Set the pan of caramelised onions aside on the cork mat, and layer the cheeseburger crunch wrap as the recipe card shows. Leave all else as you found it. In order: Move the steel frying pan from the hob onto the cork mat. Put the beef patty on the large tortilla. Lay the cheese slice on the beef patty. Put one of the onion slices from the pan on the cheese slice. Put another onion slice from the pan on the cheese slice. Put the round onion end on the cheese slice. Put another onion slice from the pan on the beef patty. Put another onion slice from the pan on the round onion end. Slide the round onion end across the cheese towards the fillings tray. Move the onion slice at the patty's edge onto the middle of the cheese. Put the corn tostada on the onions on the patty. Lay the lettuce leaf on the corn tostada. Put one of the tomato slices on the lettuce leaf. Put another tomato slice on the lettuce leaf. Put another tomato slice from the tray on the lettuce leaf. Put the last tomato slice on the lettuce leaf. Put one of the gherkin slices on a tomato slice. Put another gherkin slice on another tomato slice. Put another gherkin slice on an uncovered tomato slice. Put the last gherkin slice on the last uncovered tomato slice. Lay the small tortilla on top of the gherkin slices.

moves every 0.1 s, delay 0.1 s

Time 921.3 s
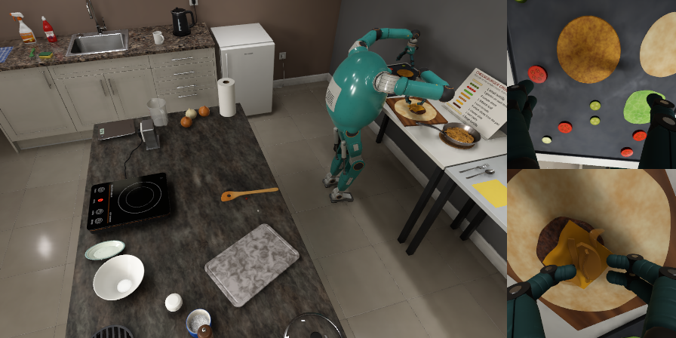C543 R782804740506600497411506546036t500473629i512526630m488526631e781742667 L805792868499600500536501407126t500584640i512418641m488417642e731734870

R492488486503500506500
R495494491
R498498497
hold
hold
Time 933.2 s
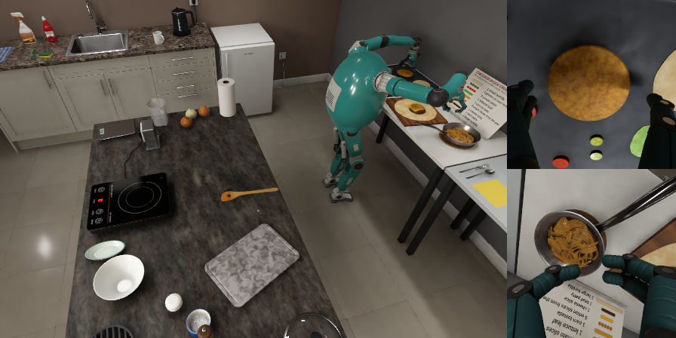C543 R803773667520598496427518566026t500478629i512521631m488521631e738718616 L816810873500600500535500407126t500584640i512418641m488417642e743743859

L500515500
hold
L500502500
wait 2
Lt500488505i500507504m500508505
Lt500485505i500510505m500512505
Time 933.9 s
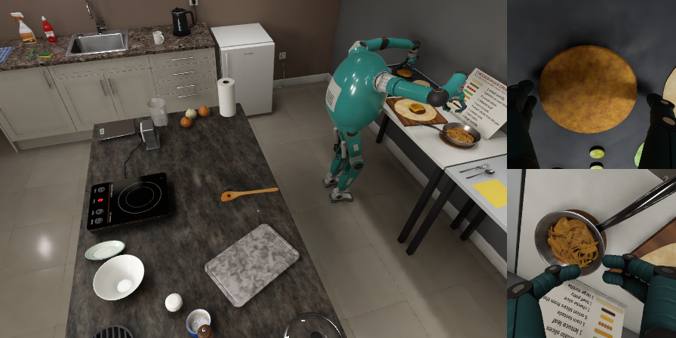C543 R803773667521598496427518566026t500478629i512521631m488521631e738718616 L816815873500600500535500407126t500584641i512418641m488418642e743746858

Lt500488504i500510505m500512504
Lt500496502i500509503m500511502
Lt500504499i500507501m500502500
Lt500511496i500505500m500500501
Li500502500
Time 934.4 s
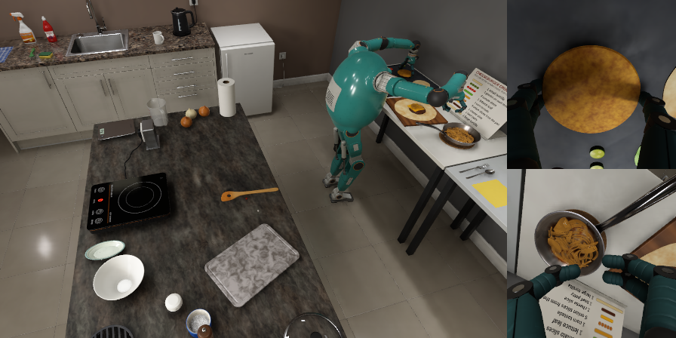C543 R803773667521598496427518566026t500478629i512521631m488521631e738718616 L816815873500600500536500407126t500573645i512430647m488430646e743746858

Lt500496503i500504501m500508501
Lt500488506i500506502m500511502
Lt500491503i500503500m500502500
Lt500496501i500499500m500499500
Lt500494502i500503501m500503501
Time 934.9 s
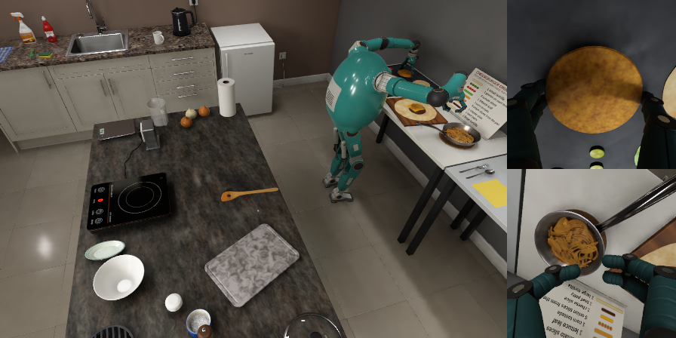C543 R803773667521598496427518566026t500478629i512521631m488521631e738718616 L816815873500600500536500407124t500574645i512434647m488433647e743746858

Lt500493503i500506502m500507502
hold
Li500507501m500507501
Lt500494502i500506501
L500501500m500506501
Li500504501
hold
L500497500
L500489500
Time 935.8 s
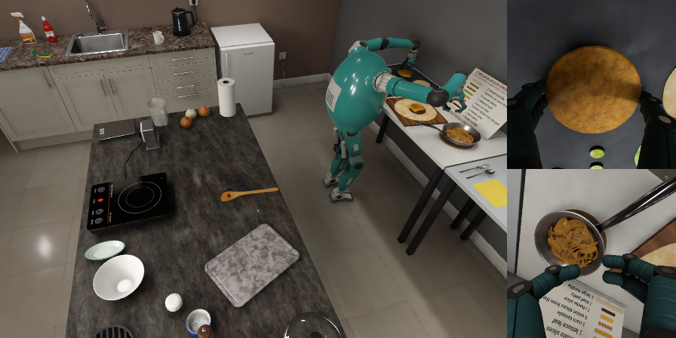C543 R803773667521598496427518566026t500478629i512521631m488521631e738718616 L816815873500600500536500407120t500573646i512436647m488435647e743746858

L499481496
L498477490500499500500
L496479477500497500500
L492484460500495500500
L489489449500494501500
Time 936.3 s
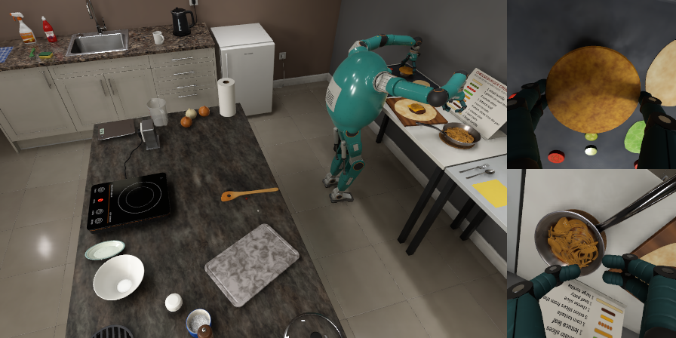C543 R803773667521598496427518566026t500478629i512521631m488521631e738718616 L815805865501600500539500408120t500573646i512436647m488435647e739741863

L488490445499494501500
L489490443499494500500
L489490444500494500500
L488491444500494501500
L488493443499494501500
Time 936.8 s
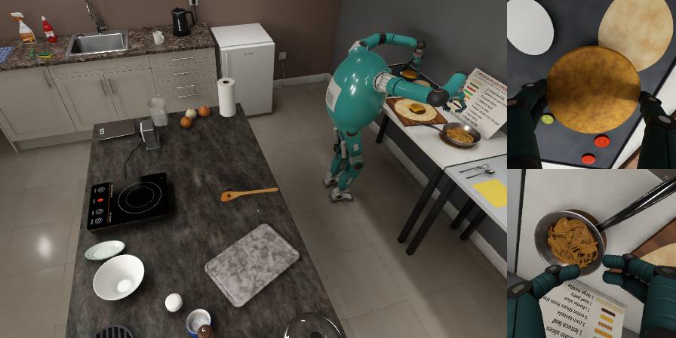C543 R803773667521598496427518566026t500478629i512521631m488521631e738718616 L808799835500600501549501413120t500573646i512436647m488435647e740739863

L488495442499495500500
L488496443499495500500
L489497444499494501500
L489498444500494501500
L488500443500494500500
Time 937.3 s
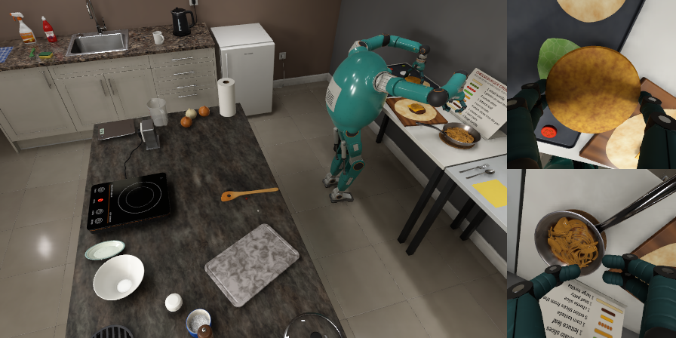C543 R803773667521598496427518566026t500478629i512521631m488521631e738718616 L802797806500600500557500418120t500573646i512436647m488435647e746739856

L488501443500493500500
L488502443499493501500
L489502443499493500500
L489503443500493500500
L488503443500493500500t500495501i500505501m500506502
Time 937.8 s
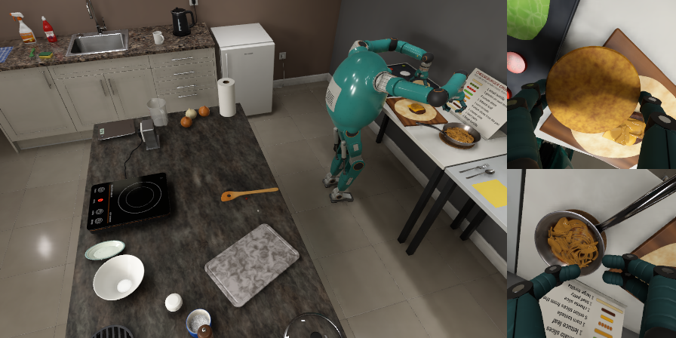C543 R803773667521598496427518566026t500478629i512521631m488521631e738718616 L795797772500600500568500427120t500573646i512436647m488435647e759742834

L488504444499493500500
L488505444499493500500
L490505450500494500500
L492503460500496500500
L495502475499497500500
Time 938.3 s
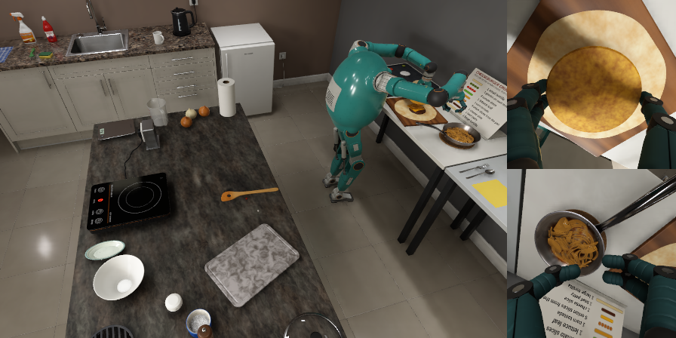C543 R803773667521598496427518566026t500478629i512521631m488521631e738718616 L789799744500600500576500435120t500574645i512437647m488436648e764743815

L498501490
hold
hold
hold
L500500500
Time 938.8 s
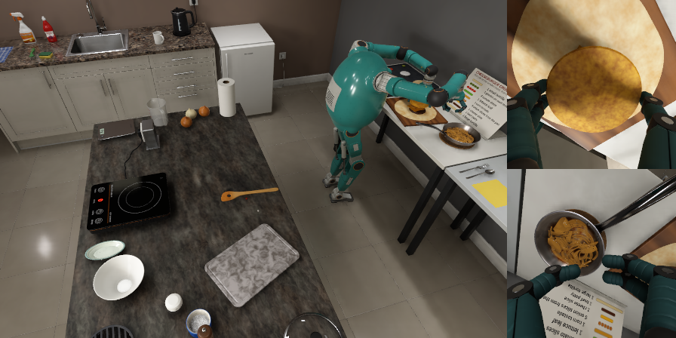C543 R803773667521598496427518566026t500478629i512521631m488521631e738718616 L788800738500600500578500437120t500574645i512437648m488436648e765743809

L500501500
L499508503
L499515505
L499514504
L499510501
L500505499
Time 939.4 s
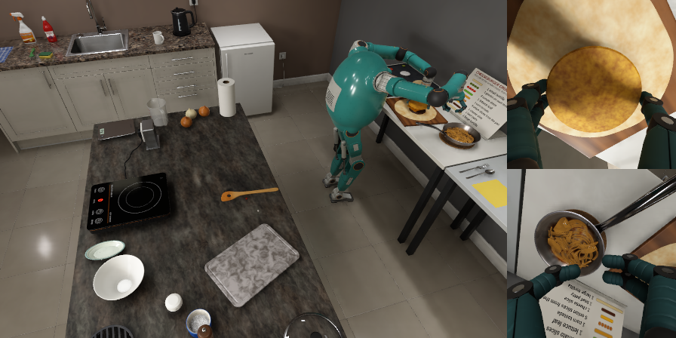C543 R803773667520598496427518566026t500478629i512521631m488521631e738718616 L788805739500600499578500437120t500574645i512437648m488436648e764747810

L500502499501500500500
L500500500
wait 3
Lt500497501i500502500m500503500
Lt500501500i500500501m500500501
Lt500501500i500498500m500498500
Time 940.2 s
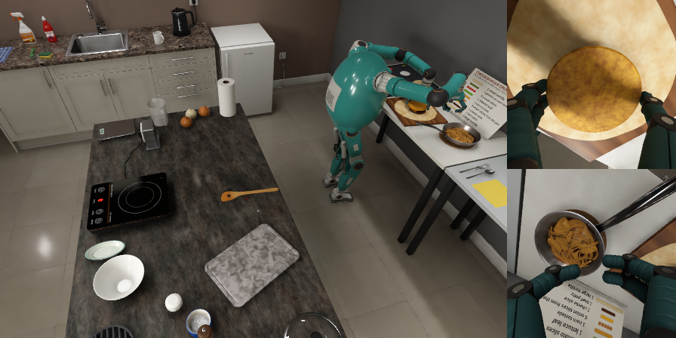C543 R803773667521598496427518566026t500478629i512521631m488521631e738718616 L788806739500600500578500437120t500574645i512437647m488436648e764747810

Lt500502500i500497500m500497500
Lt500503500i500496500m500496500
Lt500507497i500490498m500491498
Lt500509495i500485495m500486495
Lt500506496i500487494m500488494
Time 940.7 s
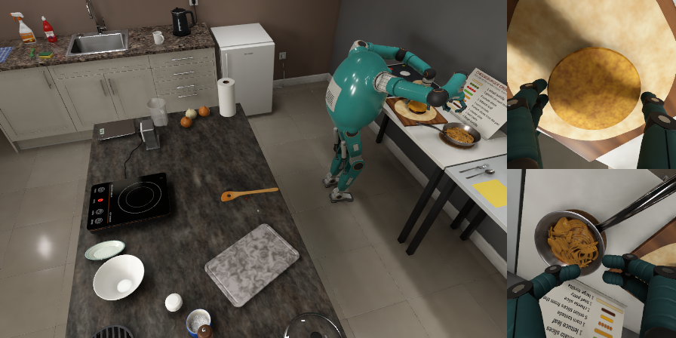C543 R803773667521598496427518566026t500478629i512521631m488521631e738718616 L788806739500600500578500437126t500579644i512430647m488430647e764747810

hold
Lt500500499
Li500498499m500498499
hold
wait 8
L500495500
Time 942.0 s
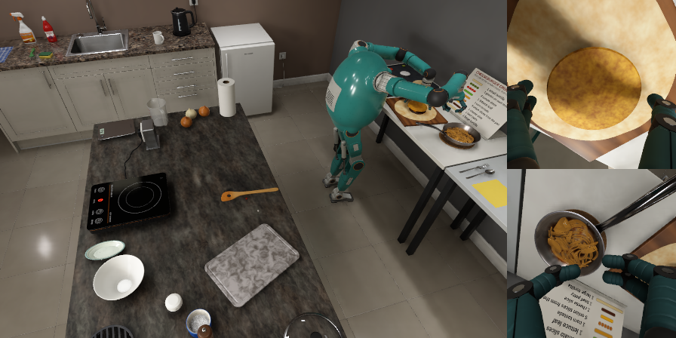C543 R803773667521598496427518566026t500478629i512521631m488521631e738718616 L788806739500600500578500437126t500584640i512417641m488417641e764747810

L500486500
L499478499
L497474497
L496474495
L495477494
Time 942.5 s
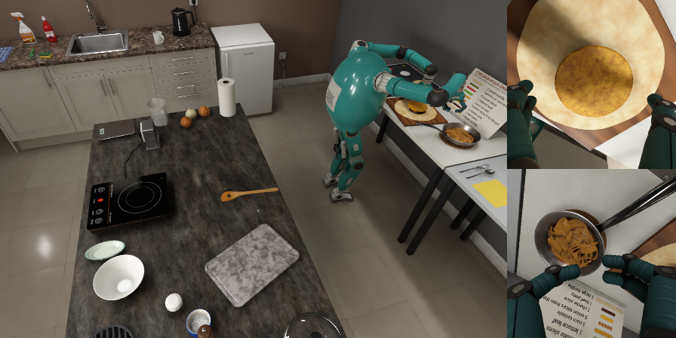C543 R803773667521598496427518566026t500478629i512521631m488521631e738718616 L787797738500600500578500437126t500584640i512417641m488417641e765742810

L496485496
L498493498
hold
hold
hold
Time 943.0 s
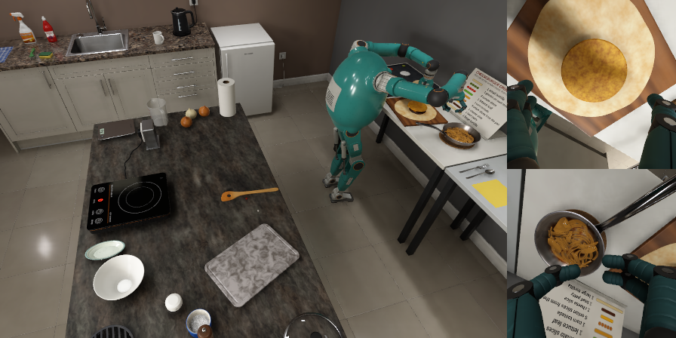C543 R803773667521598496427518566026t500478629i512521631m488521631e738718616 L786790737500600500578500437126t500584640i512417641m488417641e765738808

Lt500499501
Lt500497502i500503502m500502502
Lt500494504i500506504m500506504
Lt500493505i500508505m500508505
Lt500494504i500507504m500507504
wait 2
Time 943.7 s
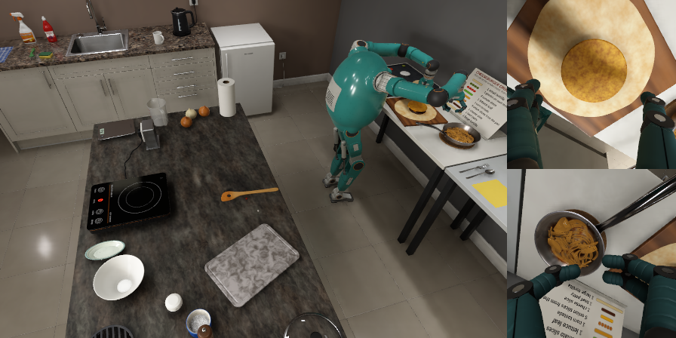C543 R803773667521598496427518566026t500478629i512521631m488521631e738718616 L786790737500600500578500437126t500577645i512425646m488424646e765738808

Lm500501500
hold
L501500508t500491500i500509500m500509500
L503499523t500488500i500512500m500512500
L505497538i500511499m500511499
L507497550t500492499i500510499m500510499
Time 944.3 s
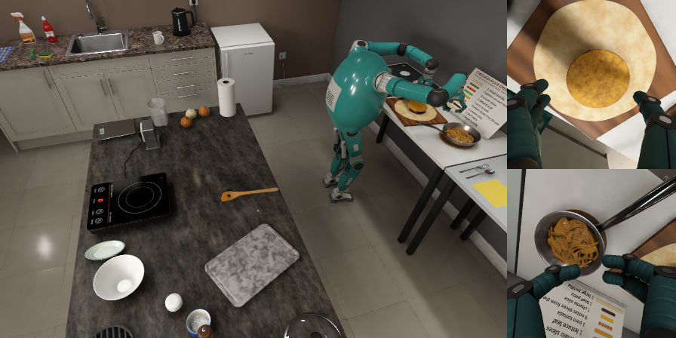C543 R803773667521598496427518566026t500478629i512521631m488521631e738718616 L787790746500600500578500437110t500564646i512437647m488438647e764738817

L507497556t500493500i500511500m500511500
L507496558t500494500i500512500m500512500
L507496557t500494500i500513500m500512500
L507496556t500493499i500512496m500512496
L507496557t500492500i500512491m500512491
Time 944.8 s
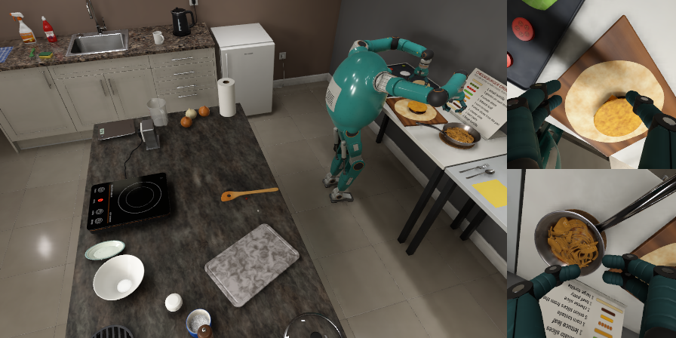C543 R803773667521598496427518566026t500478629i512521631m488521631e738718616 L791788777500600500578500437082t500554646i512455646m488455646e755737843

L507496557500500500500t500492500i500513485m500513485
L507497557t500491497i500511488m500511488
L508497557t500491494i500510493m500510493
L507497551t500491490i500503497m500503497
L505497540t500487486i500504499m500504499
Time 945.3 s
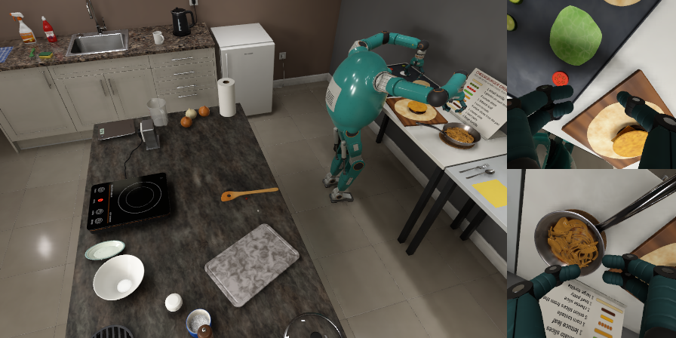C543 R803773667521598496427518566026t500478629i512521631m488521631e738718616 L795786808500600500578500437051t500540640i512472631m488472631e742735861

L503498525t500489490
L502499511t500491494
Lt500499503i500504499m500504499
Lt500506503i500501500m500501500
Lt500501499i500499500
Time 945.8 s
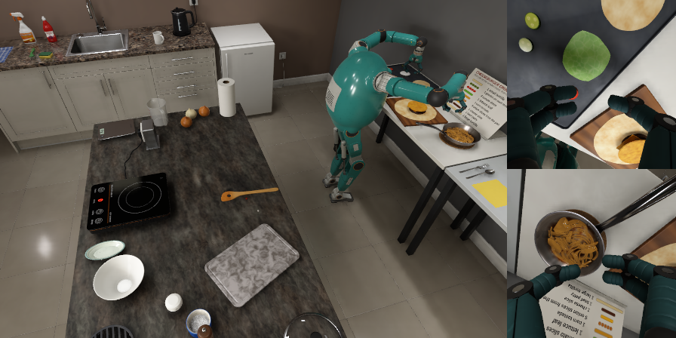C543 R803773667521598496427518566026t500478629i512521631m488521631e738718616 L796785815500600500578500437037t500530632i512475630m488475630e739734863

L503507499
L509520500t500497497m500499500
L515534501t500498499
L519543501501500501500t500497499
L520546501t500497500
